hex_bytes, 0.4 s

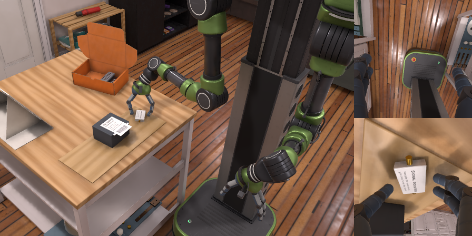R -112 1016 1286, -1 90 -43, 100 -1 -3, 64, tips 0 -41 146, 12 40 147, -12 40 147. L 277 934 713, -3 100 -4, -81 0 58, 126, tips 0 75 145, 12 -74 147, -12 -74 147. Base. Camera 1051, 4 63 78, 100 -6 0

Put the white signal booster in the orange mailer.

8148048268008008007BF8008008008008137FD800800800800800800800800800000800800800800800800800800800800800800
